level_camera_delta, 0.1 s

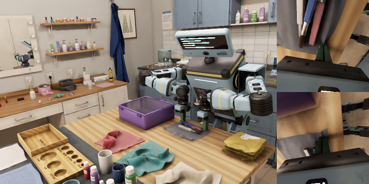R 260 603 1351, 0 100 0, 79 0 62, 2. L 368 604 1214, -1 100 -1, 78 2 62, 2. Base. Camera 619, -2 27 96, 100 7 0

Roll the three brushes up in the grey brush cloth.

R499494500500500500499 L499496499501500499499 B500500500
